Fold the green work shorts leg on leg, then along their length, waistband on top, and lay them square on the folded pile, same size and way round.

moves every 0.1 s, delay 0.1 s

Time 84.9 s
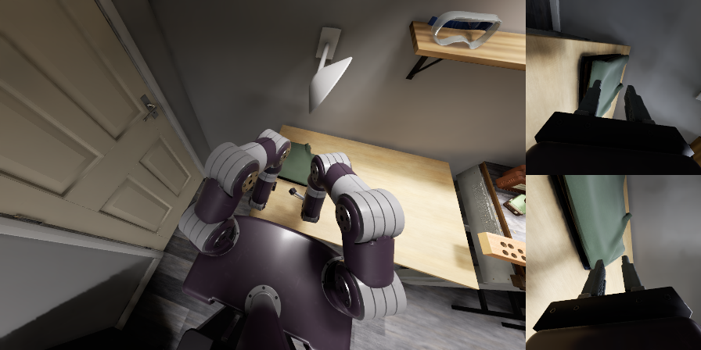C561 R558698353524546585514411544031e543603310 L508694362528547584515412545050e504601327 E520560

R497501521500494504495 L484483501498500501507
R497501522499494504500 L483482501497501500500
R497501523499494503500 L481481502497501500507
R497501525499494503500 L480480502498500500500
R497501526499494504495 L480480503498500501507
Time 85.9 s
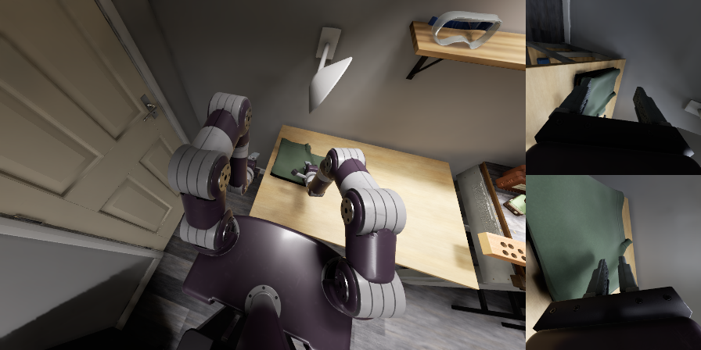C561 R556701380504551586516415550018e553603315 L488673366523557579517418554082e478574331 E520560

R498502523497500501500 L480482504499496504505
R498502522497500501500 L481484504499496504500
R498502521497500501497 L483485504498496503505e489480484
R498502519497500501500 L484485504498496503500
R499501517498500501500 L485486503499496503500
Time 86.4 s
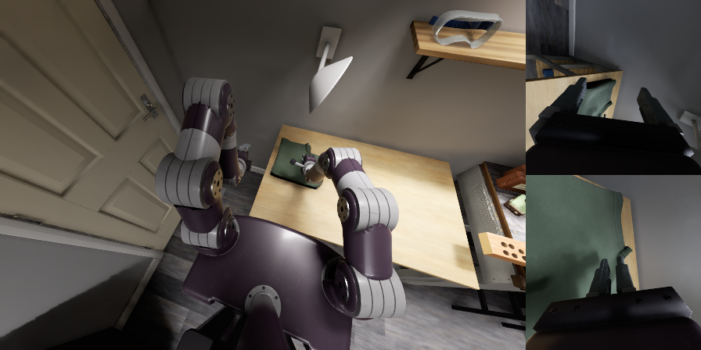C561 R555702393503556583517418555015e553605317 L478664369514561578519421558092e471561325 E520560

R499501515498500501500 L487488503499497503500
R500502512 L489491502499498502500
R500500507 L494494501
R500499501
L500499499
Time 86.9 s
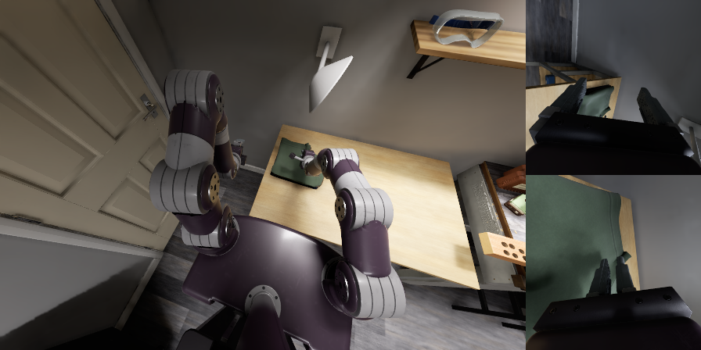C561 R555703400502558581518420557015e553608318 L472659370509562578519422560092e467554320 E520560

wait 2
Re500501500 L500500499e501502501
Re500501500 L500502499e501504501
Re500500500 L500505498e501506500
Re500500500 L500508498e501509500
Re500501499 L501510499e501511500
